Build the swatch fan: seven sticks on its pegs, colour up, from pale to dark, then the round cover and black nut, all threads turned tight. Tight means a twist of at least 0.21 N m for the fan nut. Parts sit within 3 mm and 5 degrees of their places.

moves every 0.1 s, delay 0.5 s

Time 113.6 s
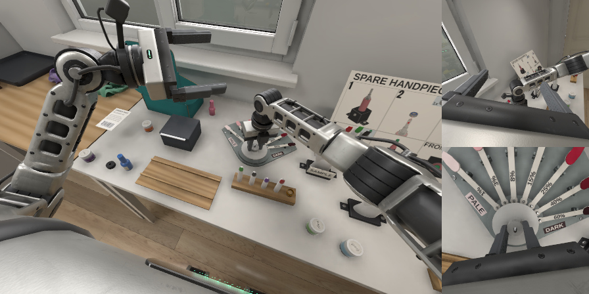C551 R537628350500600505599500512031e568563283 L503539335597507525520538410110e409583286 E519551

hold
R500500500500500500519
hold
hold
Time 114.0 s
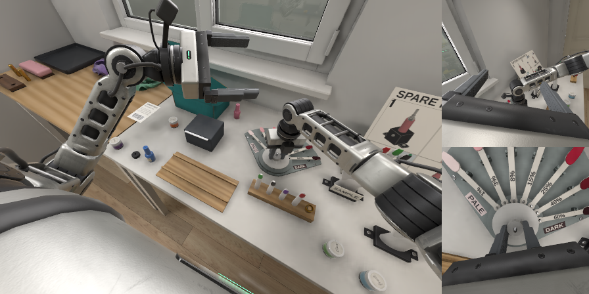C551 R550628345500600505600500501031e573563274 L515539334599507514510538408110e415584296 E526550

hold
L500500500500500500460
L492504502499500502460
L481510504498500505460
L468516506497500509478
L458521507496500513500
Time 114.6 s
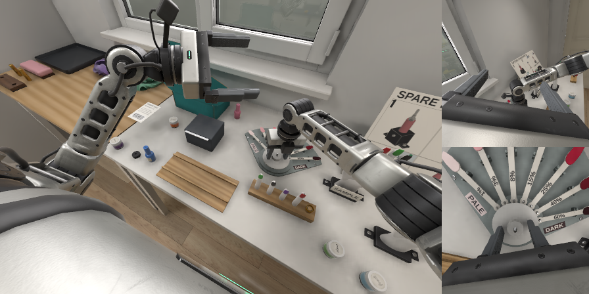C551 R550628345500600505600500501050e573563274 L515539334599507513510538408110e415584296 E526550

R500490500 L452525508495501516500
R500477500 L450527509494501519500
R501463499501501500500 L449527509494502522500
R503453496503501500500 L448527509495502524500
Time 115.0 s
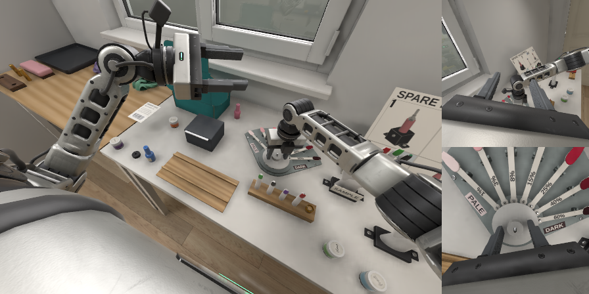C551 R550628345500600505600500501050e573563274 L509542335598512513508537407051e412583295 E526550

R505449492504502500500e526485495 L447527510496503526500
R508450487504502500500e528485492 L447528510496504527500
R513454480505502500500e532489486 L446528510497504528500
R517459473505502500500 L446529510498505529500
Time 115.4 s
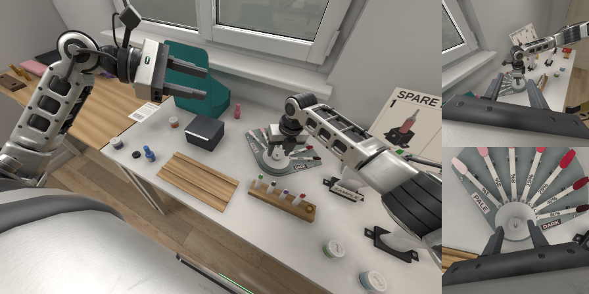C551 R550619345500600506600500500050e577561274 L485554339591541509497529404050e397572288 E526550

R521467466505503500500 L446530509499506529500
R523475462505503500500 L447533509500506528500
R526484458505503500500 L450536509502506527500
R527490456505502500500 L453539509502507526500
